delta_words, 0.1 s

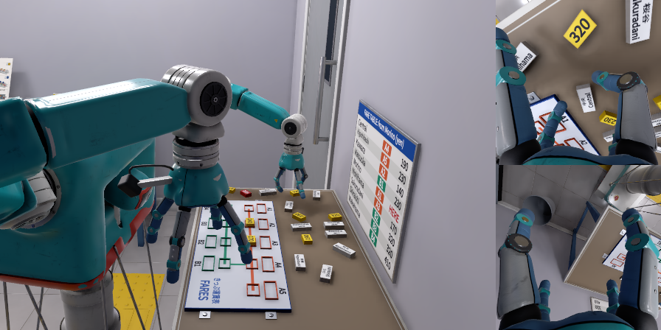R -61 317 517, 0 100 0, 32 0 95, 126, tips 0 -73 123, 72 0 123, 0 72 123, -72 0 123. L 159 561 1297, 0 100 0, 94 0 35, 50, tips 0 31 123, 93 0 111, 0 -32 123, -93 0 112. Base. Camera 1435, 1 35 94, 100 -3 0

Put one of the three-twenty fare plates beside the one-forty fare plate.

R right 0i500500500 L right 19 down 4 away 44 ccw 3 open 1t500500500i503500497m500500499r497500497 B500500500
